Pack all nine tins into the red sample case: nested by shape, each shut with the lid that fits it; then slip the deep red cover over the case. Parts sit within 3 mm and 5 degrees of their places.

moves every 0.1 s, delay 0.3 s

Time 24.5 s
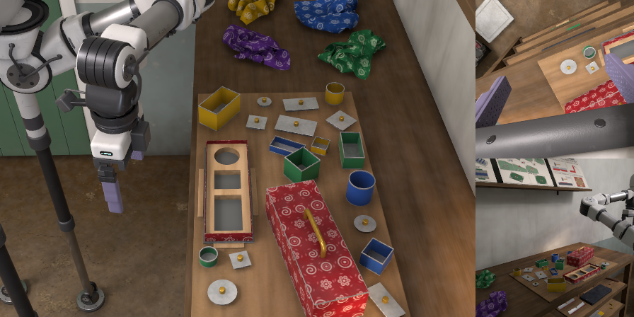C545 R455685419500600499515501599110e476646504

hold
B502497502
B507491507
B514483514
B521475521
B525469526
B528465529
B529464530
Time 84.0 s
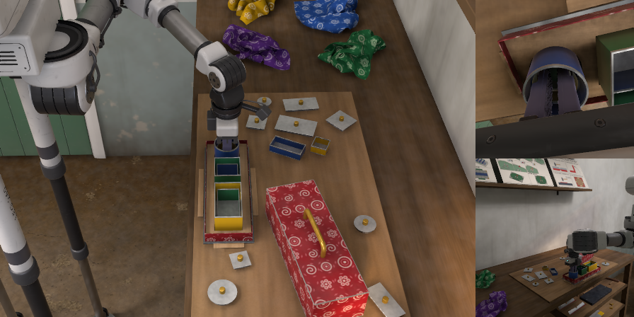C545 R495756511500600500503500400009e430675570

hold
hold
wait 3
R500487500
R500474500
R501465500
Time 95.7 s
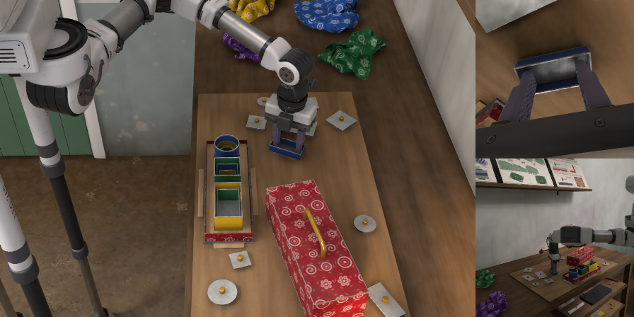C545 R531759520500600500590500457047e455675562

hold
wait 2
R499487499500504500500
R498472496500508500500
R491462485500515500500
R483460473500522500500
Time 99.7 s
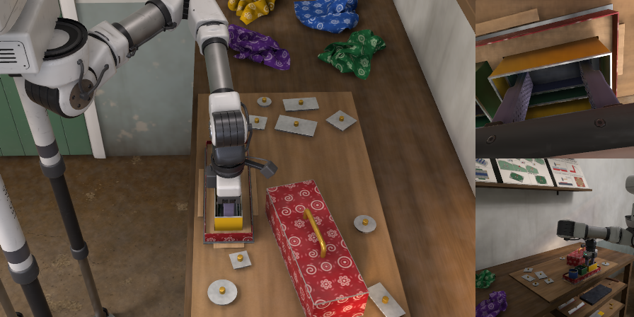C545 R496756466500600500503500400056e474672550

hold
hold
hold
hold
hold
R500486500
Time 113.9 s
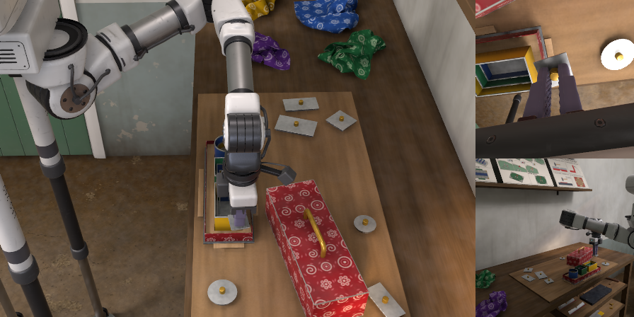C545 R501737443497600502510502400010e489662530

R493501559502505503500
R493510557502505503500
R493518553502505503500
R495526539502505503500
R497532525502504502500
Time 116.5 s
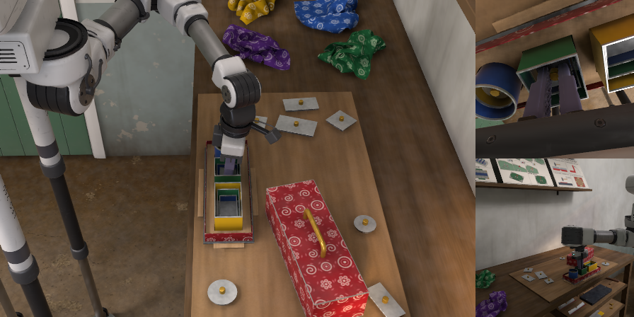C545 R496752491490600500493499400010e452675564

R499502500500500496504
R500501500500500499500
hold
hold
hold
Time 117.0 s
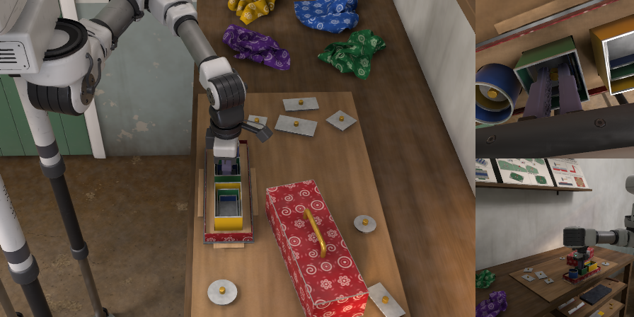C545 R495753491501600500493500400010e447675566

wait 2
R500486500
R500470500
R503455497500498500500
R507449493500497500500
R518459482500496500500
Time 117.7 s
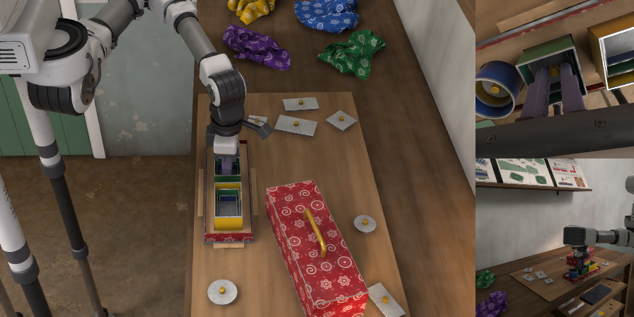C545 R495751491501600500493500400014e447674566

R529474470500496501509
R538488462500495501500e554494470
R542496457500495500500e556499465
R543500456500495500500e553500461
R543500456500494499500e548501459
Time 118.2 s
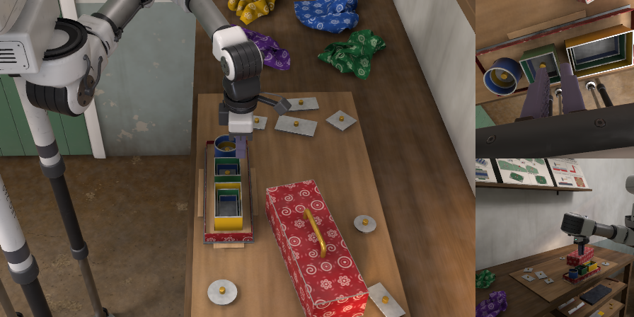C545 R502729483501600500498500400014e455662560

R544500456500494499500
R544500456500495499500
R543501456500495499500
R543501456500495499500
R544501456500494499500
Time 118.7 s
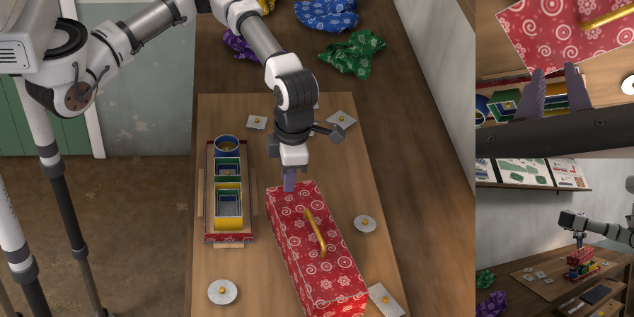C545 R528728457500600500510500400023e483662539

R544501456500494499500
R544500456500495499500
R544501456500495499500
R542504458500495499500
R539510462500495499500
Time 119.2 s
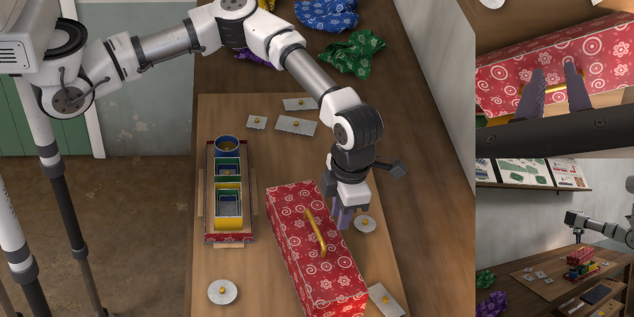C545 R551728433499600500520500402023e500665510

R530524471500495499500
R519537481500496498500
R511540492500497498500
R505534498500498499500
R502525501
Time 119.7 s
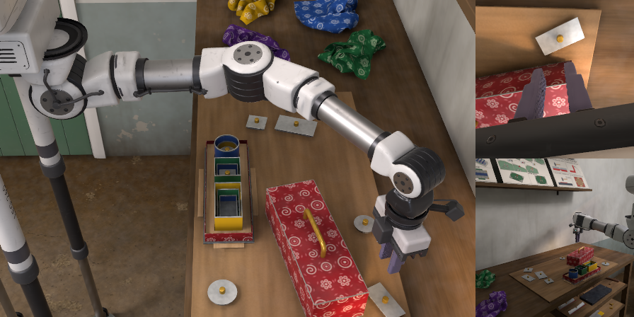C545 R570735413499600500529501404023e506673477

R501516500
R500508500
hold
hold
hold
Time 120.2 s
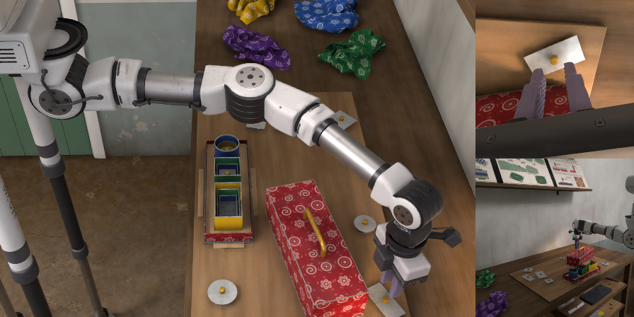C545 R572749411500600500531500405023e506681472

R499508500
R499516501
R499520501
R500518500
R500514500
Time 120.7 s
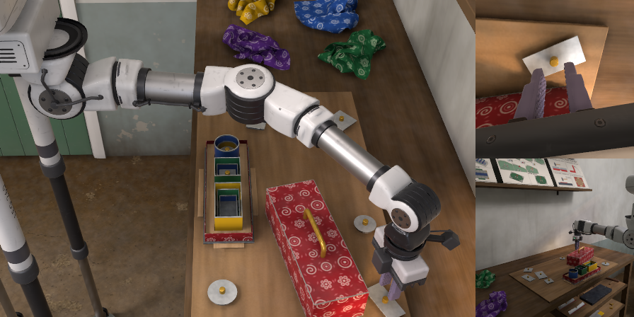C545 R571752411500600500531500405023e506682472

R500509500
R500504500
hold
R500500500500499500477
hold
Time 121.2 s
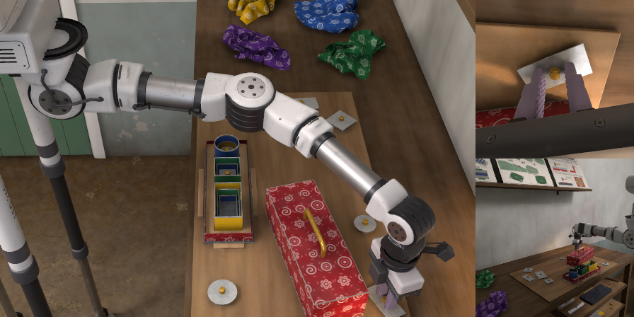C545 R571760411500600500531500405023e506686472

hold
hold
hold
hold
hold
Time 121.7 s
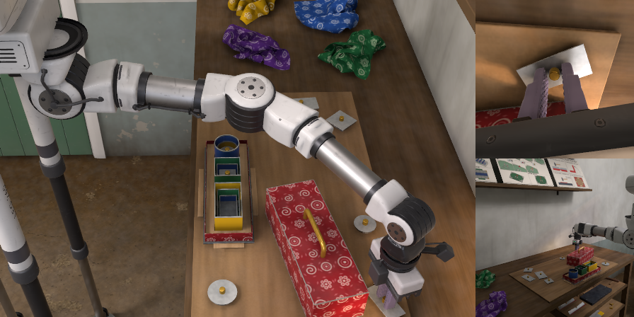C545 R571760411500600500532500405012e506687472

hold
R499484500500501500500
R498467501499503500500
R494452505499505501500
R488445508499506502500
R480443513499506502500
R472448520500506503500
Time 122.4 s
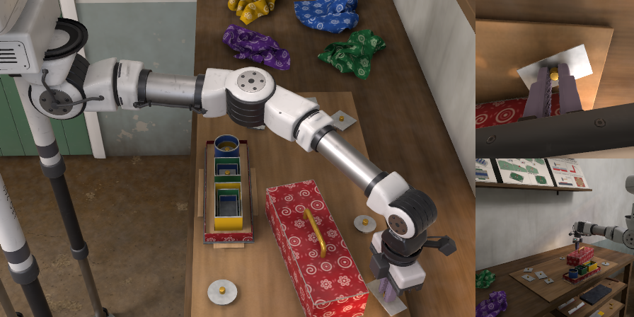C545 R571755411500600500531500405010e506683474

R464457526500506503500
R458466530499507503500
R453476534499507503500
R449485537499506503500
R448492537499506503500e479496554
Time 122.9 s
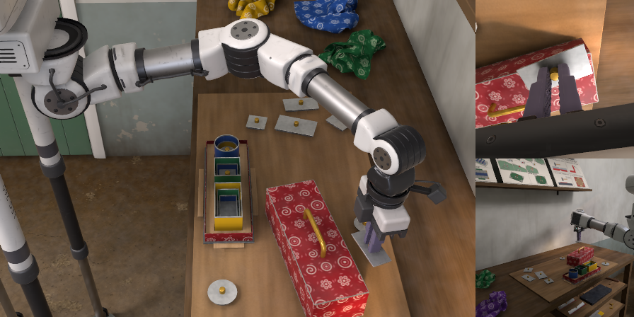C545 R561727419498600499520499402010e504666492

R447497537499507503500
R447502537499507503500
R448505537499506503500
R448510537499506503500
R449517536499507503500
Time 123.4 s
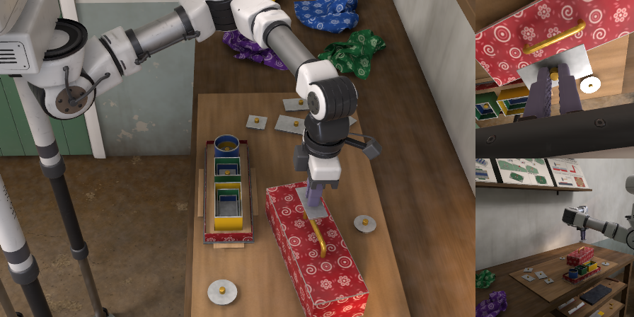C545 R532717440495600497506497400010e494661522

R453526533498507503500
R459535529498506503500
R470542520499506502500
R482544512499505501500e490528513
R492539505499503501500
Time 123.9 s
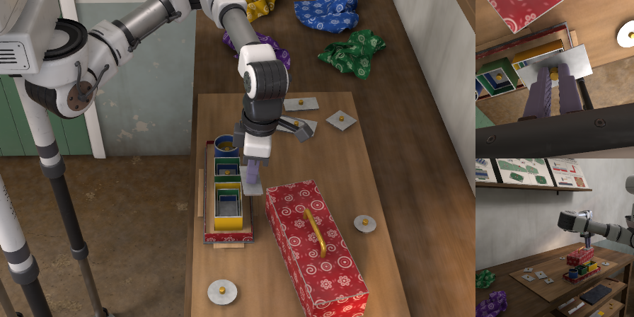C545 R505724459491599496494495400010e477664545

R497531501
R499522500
R500515500
R500507500
R500502500
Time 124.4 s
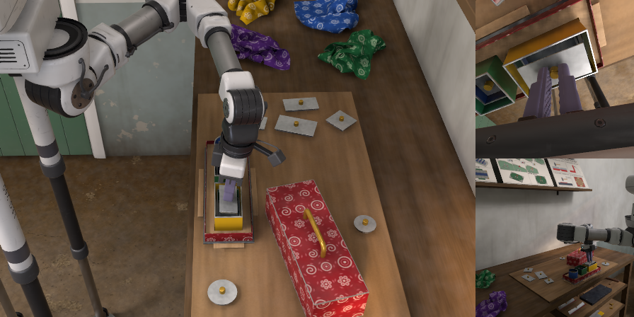C545 R496744465488599494487493401010e471677552

hold
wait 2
R500501500
R501502501
R501502501
R500501501501500500500
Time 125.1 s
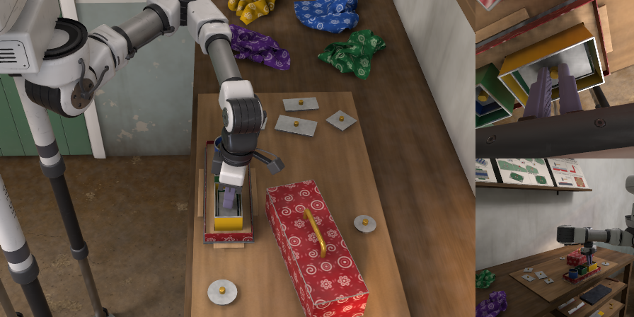C545 R496750465488599495487493401010e471678552

R500501501503500500500
R500501500505500500500
R501501500
R502501500
R501502500500500497500
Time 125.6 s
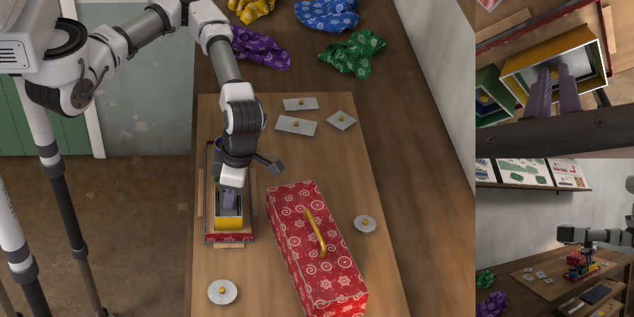C545 R496751466488599498487496401010e472678552

R499503500500500493500
R498503500500500491500
R498503500501500492510
R499502500500500496504
hold
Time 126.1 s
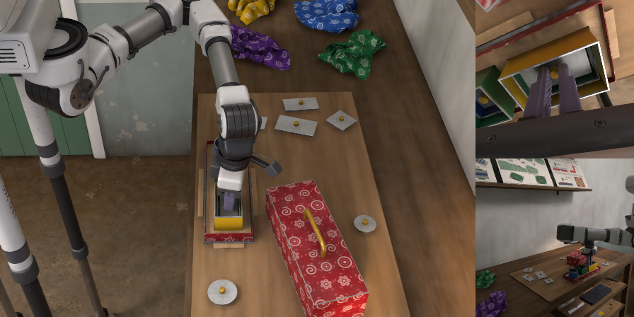C545 R496752466495600500487499401010e473677551

R500500500500500500500
hold
hold
hold
hold
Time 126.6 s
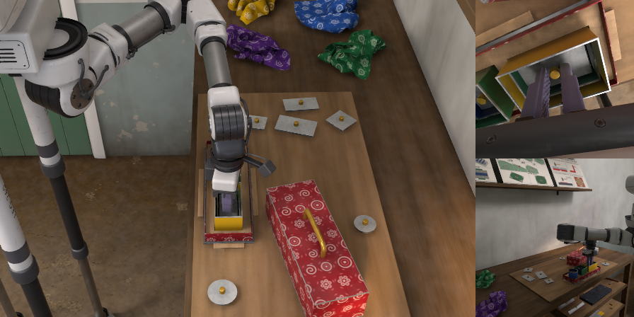C545 R496752466500600500487500401014e472676551

R500486500
R501471500
R503457500
R507451499
R519460498
R532475497500500500509
R546489497
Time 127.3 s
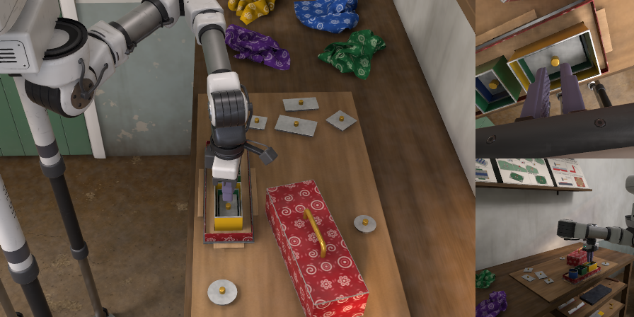C545 R496744466500600500487500401014e471670552

R555497496e522505481
R559500496e524508479
R561501496
R561501496
R560501496
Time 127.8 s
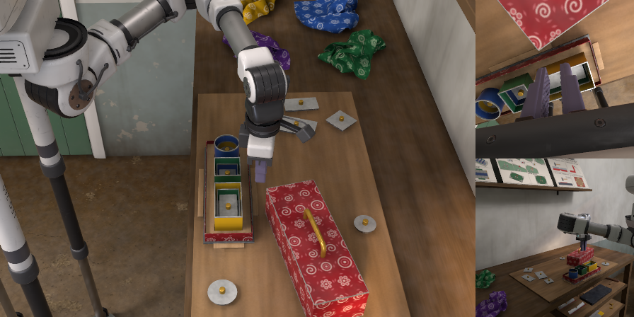C545 R512728464500600500487500401014e477665546

R560500496
R559501496
R553505496
R543511497
R530525498
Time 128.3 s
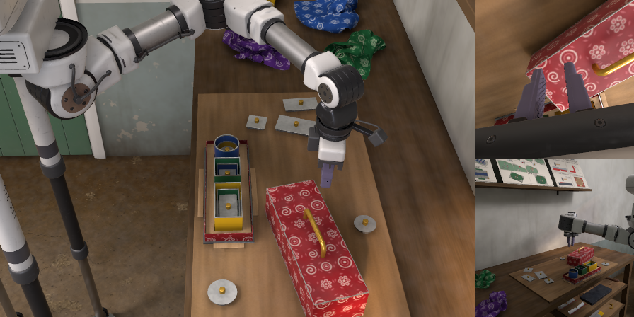C545 R548728462499600500487500401023e490668531

R518537499
R509539499
R504533500
R501524500
R500516500
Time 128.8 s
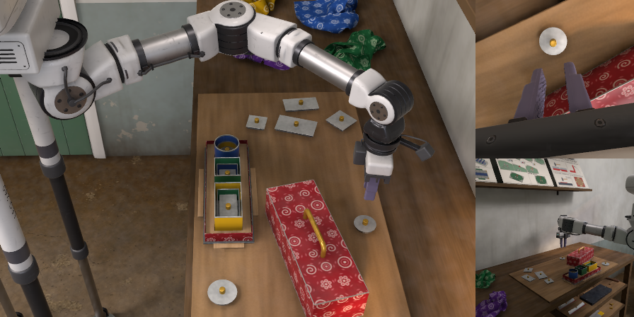C545 R568738460499600500487500401023e498675517

hold
R499502500
hold
hold
R501508500
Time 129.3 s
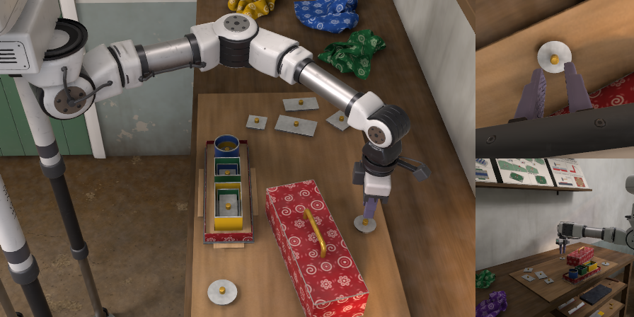C545 R569750460500600500487500401023e499681517

R501516500
R500519500
R500517500
R500513500
R500510500
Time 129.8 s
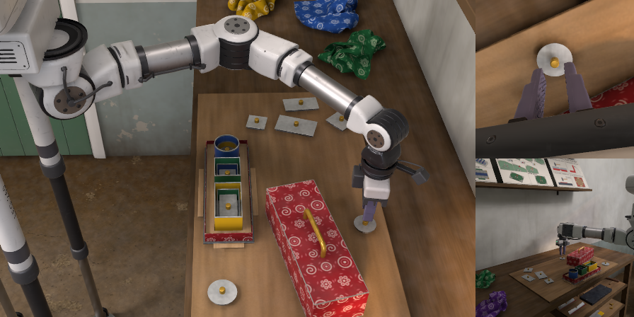C545 R569753460500600500487500401023e499683516

hold
hold
R500500500500500500477
hold
R500500500
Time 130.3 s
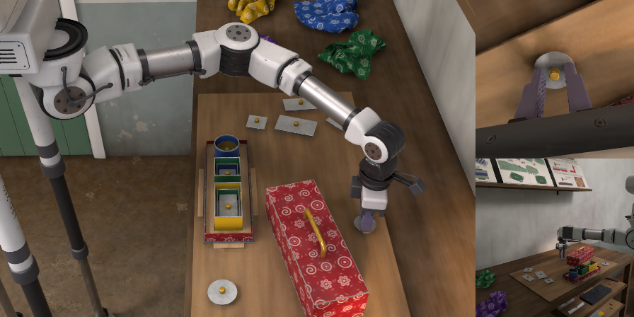C545 R569760460500600500487500401023e499686516

hold
hold
hold
hold
hold
R499486501
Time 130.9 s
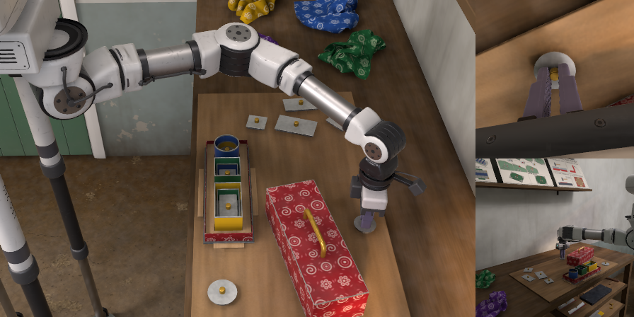C545 R569760460500600500487500401010e499686516

R498471502500500501500
R492457506
R484451510500500502500
R473453517500500503500
R464460523e479480534
R458471528500500503500
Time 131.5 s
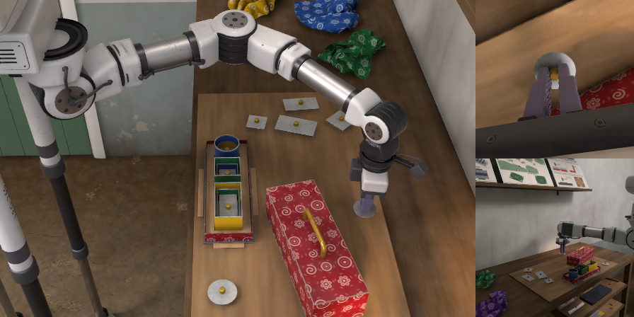C545 R568748462500600500487500401010e498680518

R453480531
R451487533501500503500
R450492533501500503500
R449497533500500503500
R449500534500500503500
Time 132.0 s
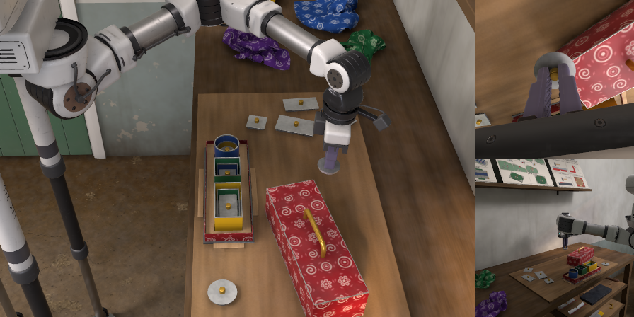C545 R545728476496600500487500401010e485669537

R450503534500500503500
R450505533500500503500
R450509532500500503500e450508527
R451514532500500503500
R458520528500500503500
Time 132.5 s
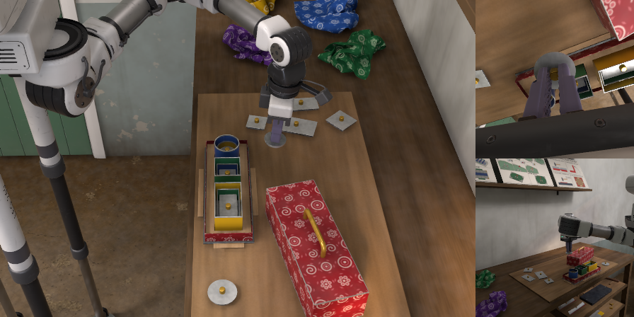C545 R521727493493600501486500401010e462666557

R466525522
R479528513500500502500
R490528506
R496523502
R499515501
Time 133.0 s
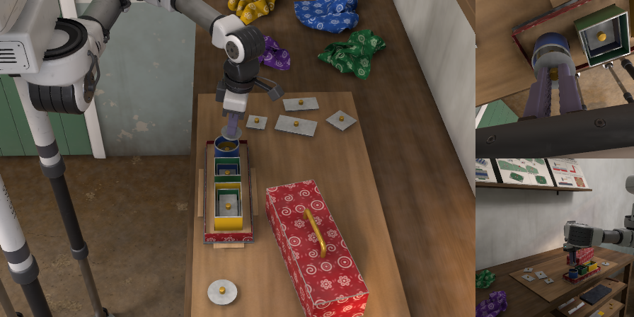C545 R496737509489599502486500401010e437671568

R500507500
hold
R500500500
hold
hold
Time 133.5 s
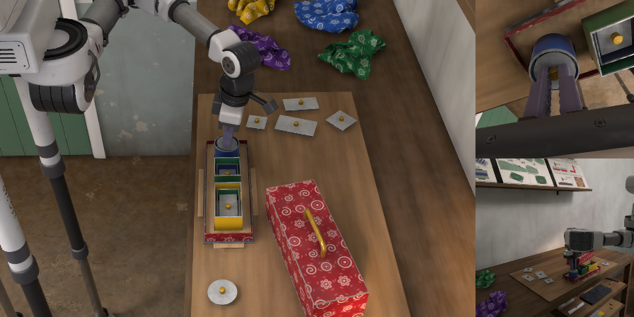C545 R495746510488599502486500401010e435676569

R500502500
R500505500
R500504500
R501502500
R502502500500500497500
R501503500499500494500
R499503500499500492500
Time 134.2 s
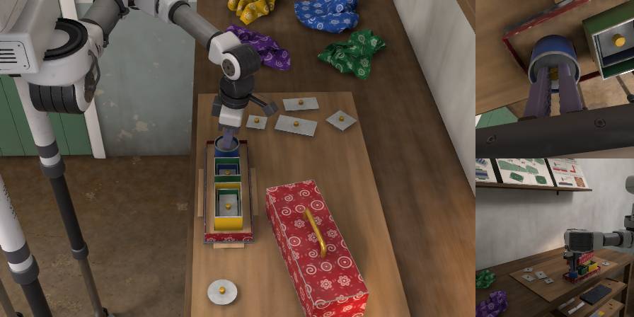C545 R495747510488599502486500401010e435676569

R498503500499500492510
R498503500499500494507
hold
R500500500
hold
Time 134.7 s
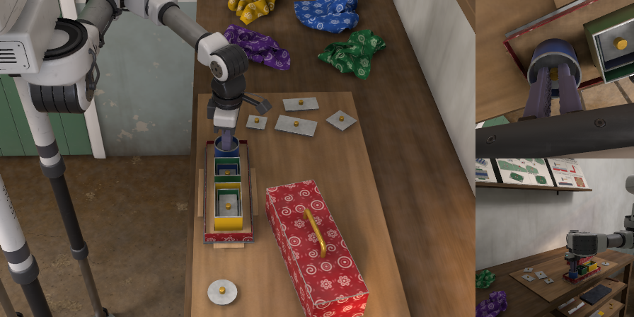C545 R494749510499600500486500401012e429678570

hold
R500487501
R502473503
R507463512
R513461524500500500506e492486499
R519471537
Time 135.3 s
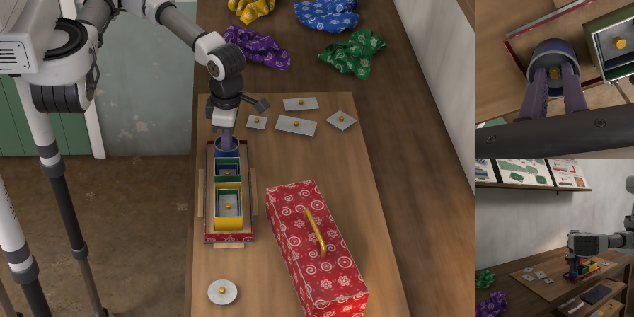C545 R494747510501600500486500401017e428677571

R524485546
R527499550
R526510549
R521523540
R515531529
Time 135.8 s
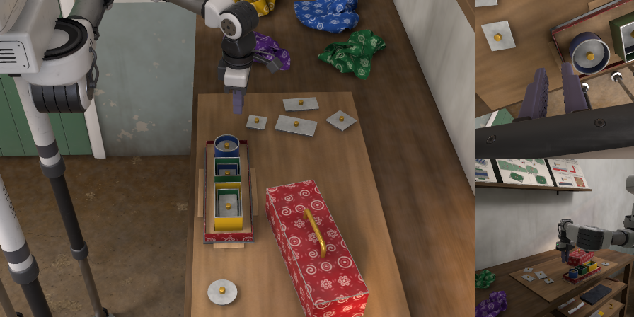C545 R503731526501600500486500401020e424671571

R509533517
R505530508
R502522503
R500514501500500500500
R500507500
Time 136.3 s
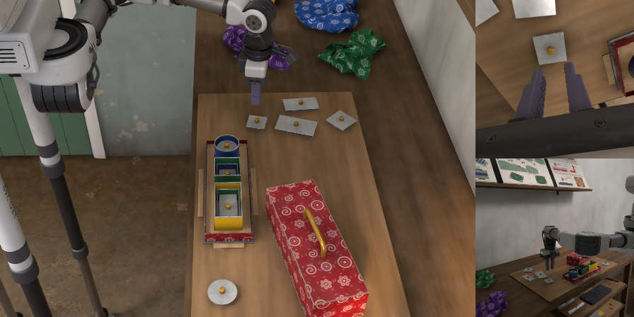C545 R512743545500600500486500401023e426678571

R500503500
hold
hold
R500508500
R500516500
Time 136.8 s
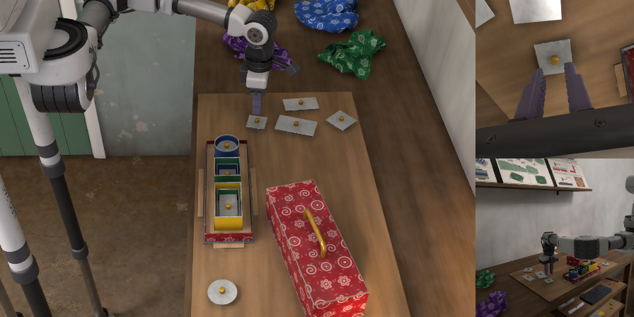C545 R513750545500600500486500401023e427681571

R500518500
R500516500
R500513500
R500509500
R500505500
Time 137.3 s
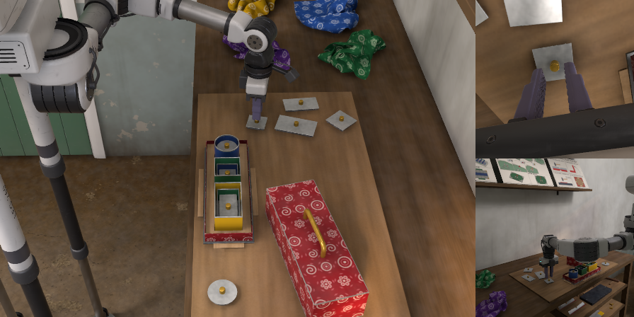C545 R513755546500600500486500401023e427684571

hold
hold
R500499500500500500477
hold
hold
hold
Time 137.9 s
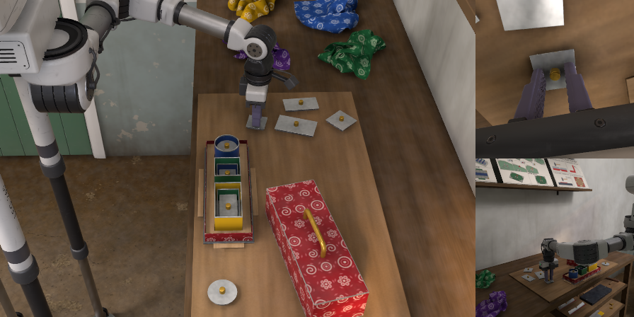C545 R513759546500600500486500401023e427686571

hold
hold
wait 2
R500485499501499500500
R499469497501498501500
R496455490501497502500e499477500
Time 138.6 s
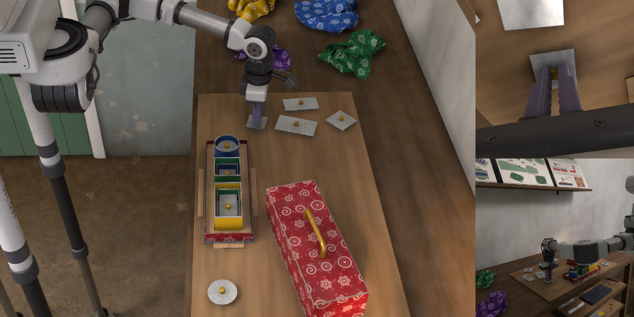C545 R513759546500600500486500401010e427686571

R493449480502495502500e501476499
R489454466502495502500e506474497
R485465454502495502500e510476496
R482479446502494502500
R481490443502494502500
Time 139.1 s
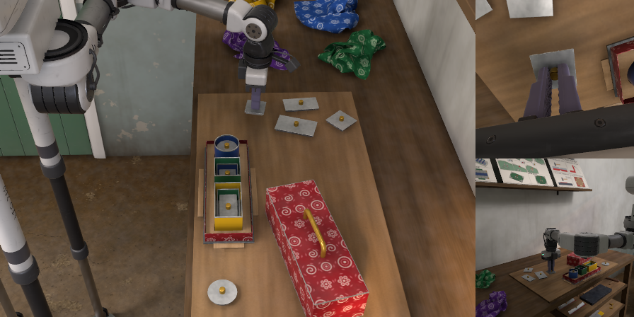C545 R511741541499600502491502400010e427677571

R481499441502495502500
R481505441502495502500
R482512446502495502500
R484518454501495502500
R489524469501496501500
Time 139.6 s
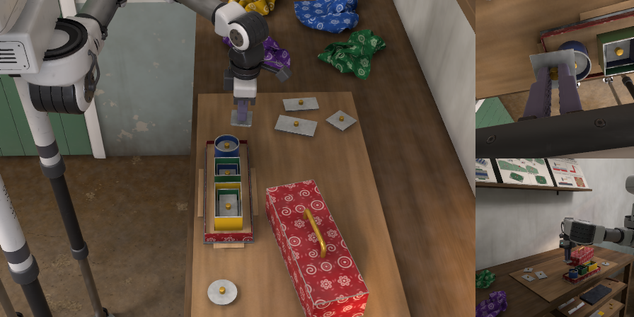C545 R502731512496600506501506400010e437667568

R495527484
R498522493500499500500
R499515498e504512500
R499508500e501507500
Re500503500
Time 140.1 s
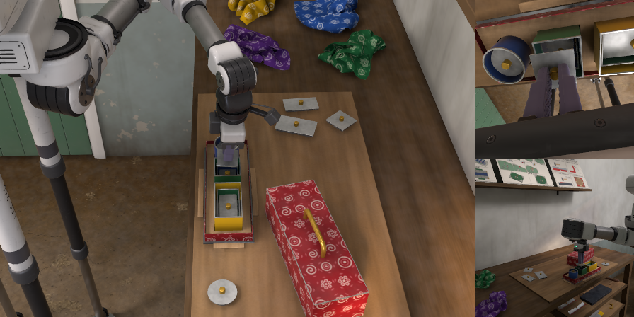C545 R495741491493599509509510401010e453668562

hold
hold
hold
R500502500
R500505500
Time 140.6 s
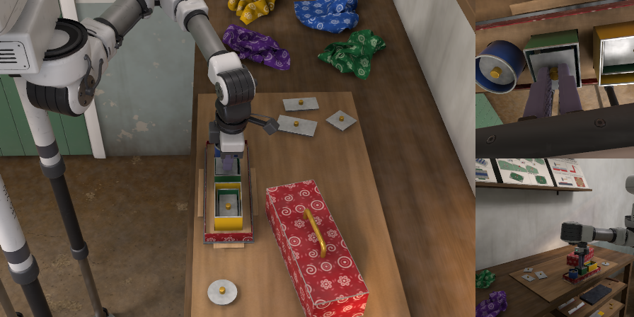C545 R495746491493599509509510401010e454671562

R501504500
R502502500
R501501500500500497500
R500501500500500493500
R499501500500501493500
R499501499
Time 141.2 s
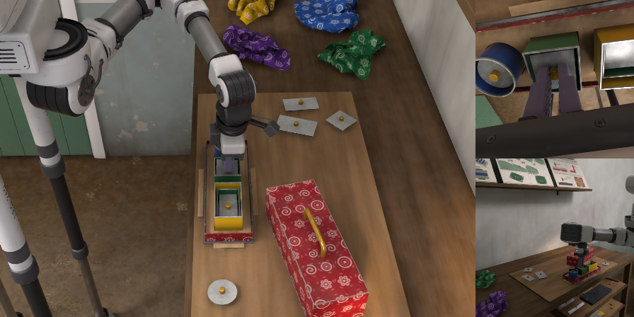C545 R495747491493599509509510401010e455672562

R500502499498500499500
R500503499495500500500
R500503500494500500500
R500503501494500500510
R500502501495500500507
